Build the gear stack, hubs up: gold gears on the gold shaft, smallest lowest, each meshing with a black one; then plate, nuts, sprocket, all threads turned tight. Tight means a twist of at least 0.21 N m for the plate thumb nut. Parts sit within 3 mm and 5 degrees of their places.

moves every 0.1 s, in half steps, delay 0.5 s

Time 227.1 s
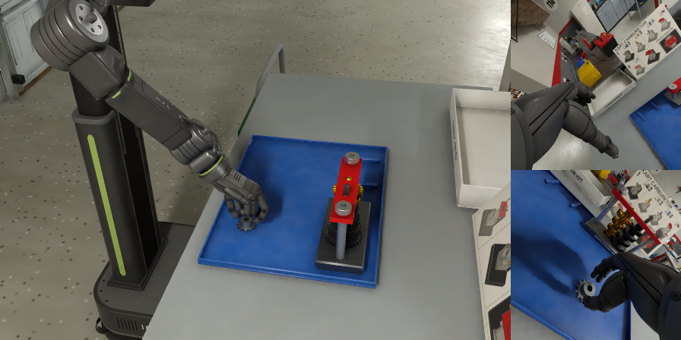C535 R489689481500600500597500477033t513517604i520563605m505563605r492534555l482533550e423584474 L532575552500600500402500522081t513510603i518411604m503410605r489410602l476412586e498518633

Rt500502500i500498500m500497500
Rt500508500i500492500m500492500
Rt500504500i500495500m500496500
Rt501505499m500498499r500500499l500500499
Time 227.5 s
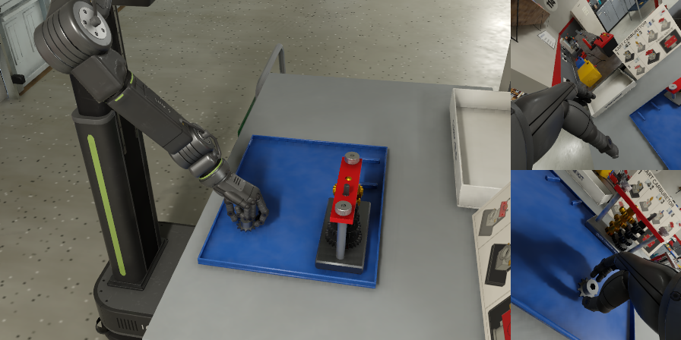C535 R489690481500600500597500477035t512516604i520563605m505564605r492534555l482533550e424586474 L532575552500600500402500522081t513510603i518411604m503410605r489410602l476412586e498518633

Rt500500501i500499500m500498500r501500500l501500500
Rt500503500i500496500m500496500
Rl500500501
Rt500505500i500495500
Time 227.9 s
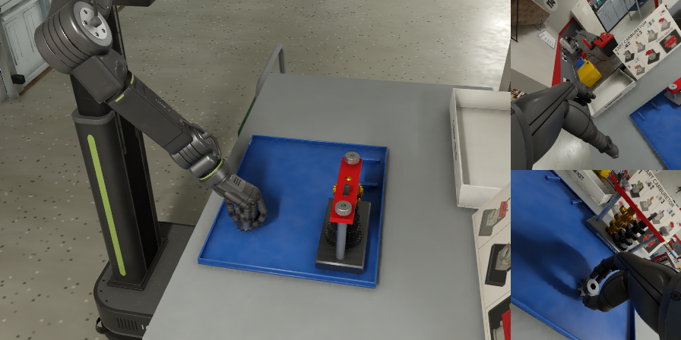C535 R489691481500600500597500477026t512520604i520559605m505559605r491534555l482533550e424586474 L532575552500600500402500522081t513510603i518411604m503410605r489410602l476412586e498518633

Rt500504499i500499499r499500500
Rt501510497i499496498m500496498r499500498l500500498
R498498502t501515495i499494498m500493497
Ri499493498r500500497l501500498
Rl501501498
Rr500500498
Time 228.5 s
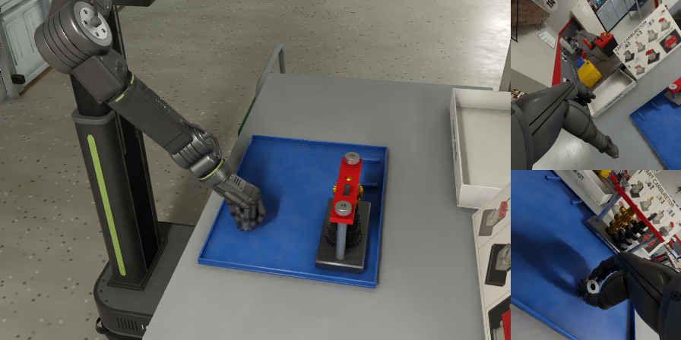C535 R489690481500600500597500477021t513522605i520555606m505556605r492534555l482533550e424586474 L532575552500600500402500522081t513510603i518411604m503410605r489410602l476412586e498518633

Rr500500498l500500498
hold
Ri499493498r500500498l500500498
hold
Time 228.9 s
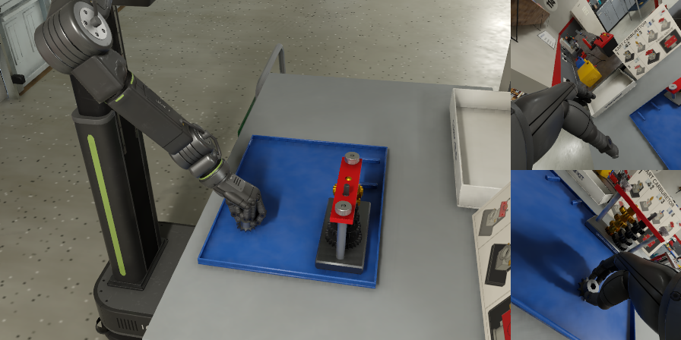C535 R489691481500600500597500477019t513524604i520555605m506555605r492534553l482533548e424586474 L532575552500600500402500522081t513510603i518411604m503410605r489410602l476412586e498518633

R498496502r500501498l500501498
R498486502
R502474502
R512458496500496500500r500501499l500501499
R527444492500492500500
R550432482500486500500
R571426477500482500500
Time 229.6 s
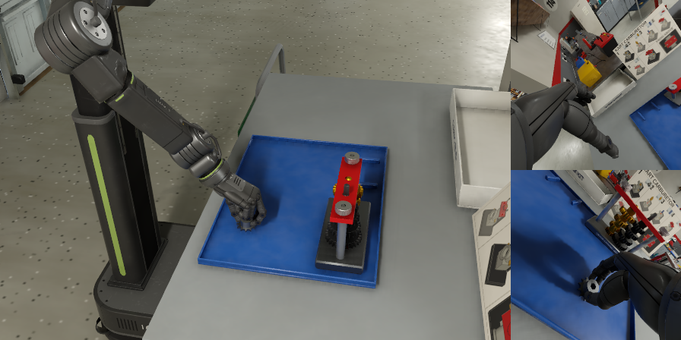C535 R489690481500600500597500477019t513524604i520555605m506555605r492534549l482534544e424586474 L532575552500600500402500522081t513510603i518411604m503410605r489410602l476412586e498518633

R585420473500480500500r500501499e538466498
R590418470500478500500e551460500
R586420470500478500500e559456505 Le501502496
R584422471498480498500e557462505
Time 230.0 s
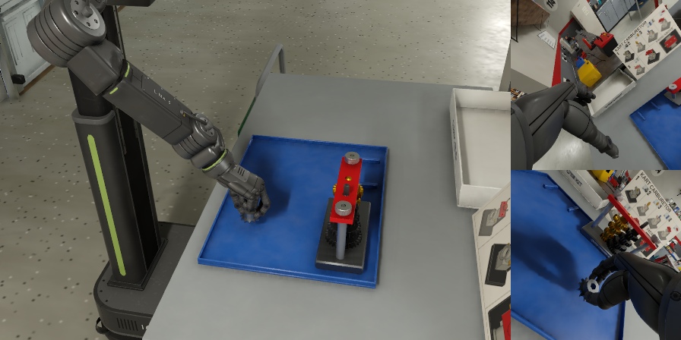C535 R492683480500600500598500480019t513524604i520555605m506555605r492535548l482535543e422582473 L532575552500600500402500522081t513510603i518411604m503410605r489410602l476412586e498518633

R584424471498480498500e548490507 Le502504498
R588426470500478500500e544514509 Le502504500
R589430472500476500500
R587436474502476498500
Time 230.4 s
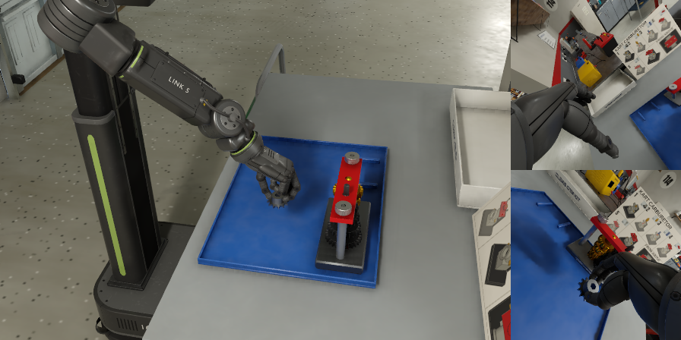C535 R507669474500600500600500493019t513524604i520555605m506555605r492536547l482535543e428576473 L532575552500600500402500522081t513510603i518411604m503410605r489410602l476412586e498518633

R570460481500480498500
R547488489500486498500
R524504496
hold
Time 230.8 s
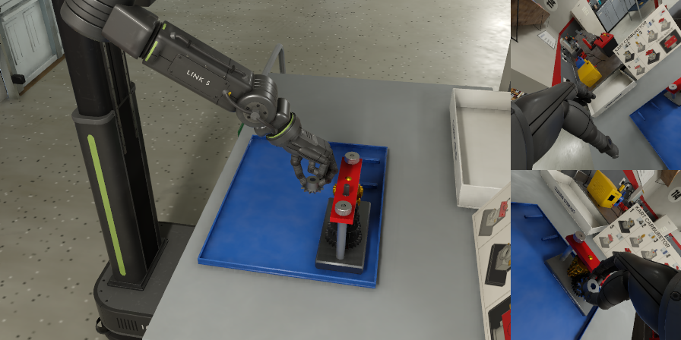C535 R523656468499600499600501506019t513524604i520555605m506555605r492536547l482535543e437572474 L532575552500600500403500522081t513510603i518411604m503410605r489410602l476412586e498518633

R500500502
hold
Rt502513496m499493497
hold
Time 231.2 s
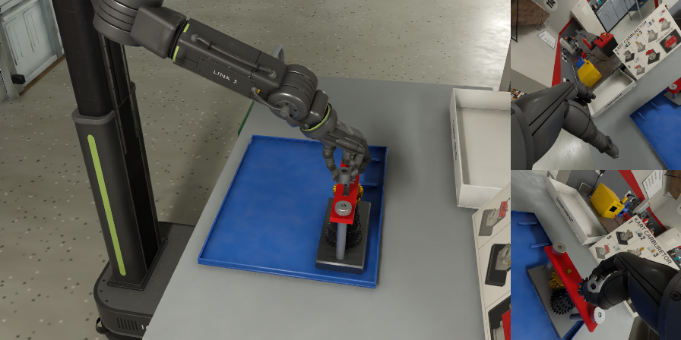C535 R536650464500600500598500518019t513524604i520555605m506555605r492536547l482535543e447576477 L532575552500600500402500522081t513510603i518411604m503410605r489410602l476412586e498518633

R498502502
R496510503
R496514503
R497512505
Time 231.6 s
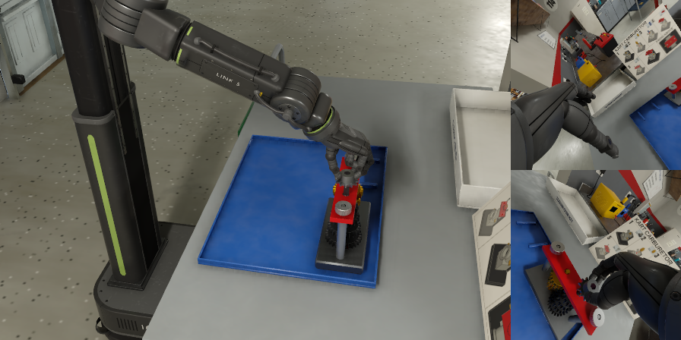C535 R536651463500600500598500518019t513524604i520555605m506555605r492536547l482535543e448577478 L532575552500600500402500522081t513510603i518411604m503410605r489410602l476412586e498518633

R497508505
hold
hold
hold
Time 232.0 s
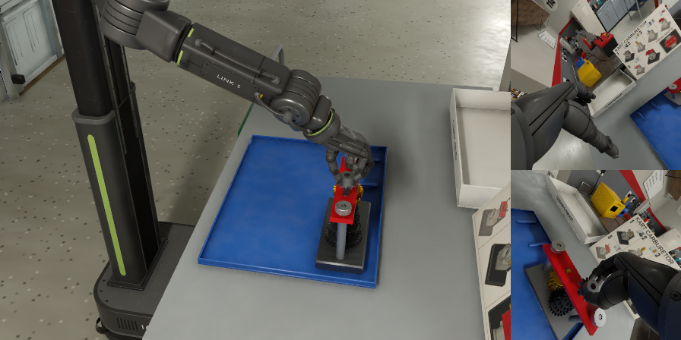C535 R536652463500600500598500518018t513524604i520555605m505555604r492536547l482535543e449578478 L532575552500600500402500522081t513510603i518411604m503410605r489410602l476412586e498518633

hold
hold
hold
Rt500513496i499492498m500494498
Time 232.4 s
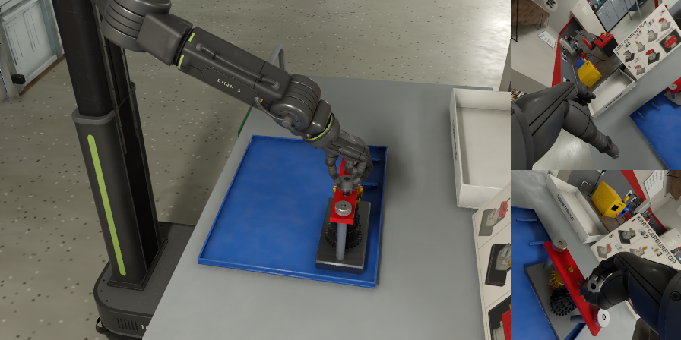C535 R536654464501600500598500518018t513524604i520555605m505555604r492536547l482535543e449579478 L532575552500600500402500522081t513510603i518411604m503410605r489410602l476412586e498518633

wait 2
R496504503
R496512503
R497518505
R497518505
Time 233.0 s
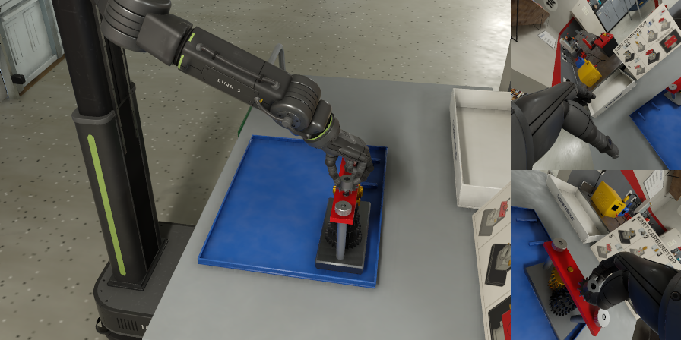C535 R536654464500600500598500518018t513524604i520555605m505555605r492536547l482535543e449579478 L532575552500600500402500522081t513510603i518411604m503410605r489410602l476412586e498518633

R499512504
R496504503
hold
hold
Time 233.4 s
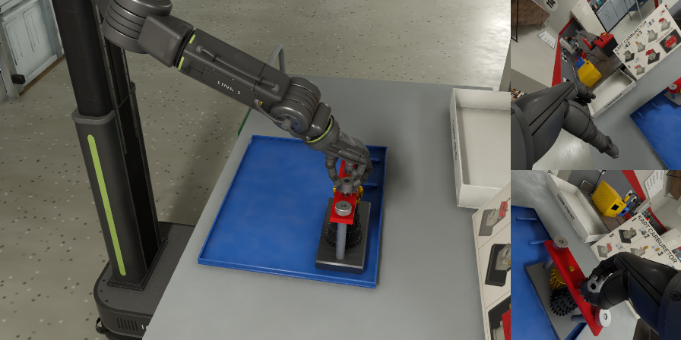C535 R536656463501600500598500518018t513524604i520555605m505555605r492536547l482535543e449580478 L532575552500600500402500522081t513510603i518411604m503410605r489410602l476412586e498518633

Rt501506499i499496499m500496499
Rt500499500i500499500m500499500
Ri500501500m500501500
Rt500499500i500502500m500502500
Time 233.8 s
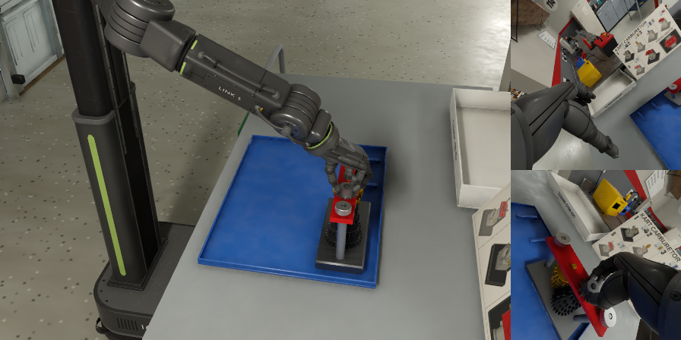C535 R536658463501600500598500518018t512524604i520555605m505556605r492536547l482535543e450581479 L532575552500600500402500522081t513510603i518411604m503410605r489410602l476412586e498518633

Rt500498500i500502500m500502500
Rt500497500i500502500m500502500
R499498504t500491500i500508500m500509500r500500501l500499502
Rt500491500i500508500r500498505l500499503
Rm500506500r500499504l501498504
Rl500499502
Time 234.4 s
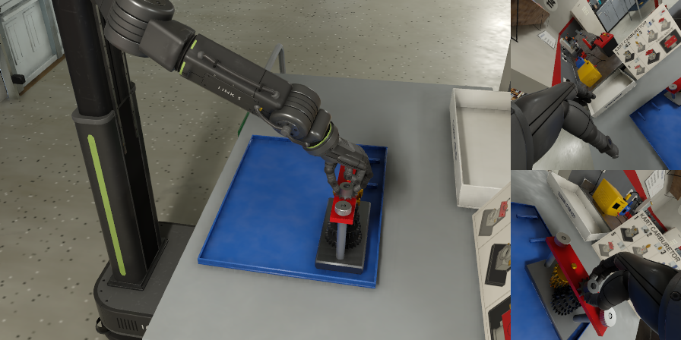C535 R536658463500600500598500518023t512523604i520557605m505558605r492536547l482535543e450581479 L532575552500600500402500522081t513510603i518411604m503410605r489410602l476412586e498518633

Rr500500502l501499503
hold
R498484502500502500500r500500502
R496464501r500500502l500500502
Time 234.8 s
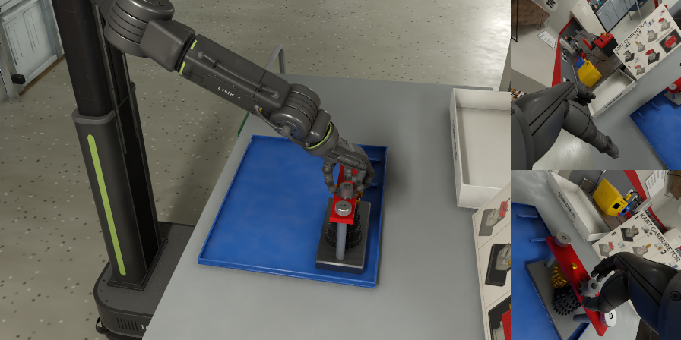C535 R536658463500600500598500518039t512514604i520565605m505566605r492535550l481534545e450582479 L532575552500600500402500522081t513510603i518411604m503410605r489410602l476412586e498518633

R491446493500508500500i499500500
R485438482500520500500l500500501e478460487
R477442469500530500500r500499501e474452488
R470452460500538500500e472456488
R467460455500542500500e470472488
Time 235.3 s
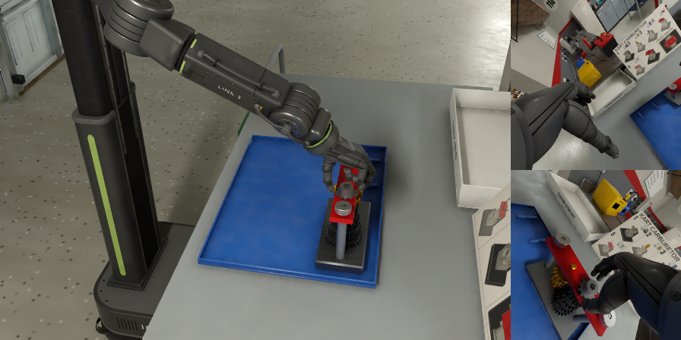C535 R536657463500600500599500517042t512512604i521566605m505567605r492535553l482533549e450581479 L532575552500600500402500522081t513510603i518411604m503410605r489410602l476412586e498518633

R466466453500544500500e470484490
R469468454500544502500e470490492
R469468456500542502500e471490494
R474470464500536500500e479494495
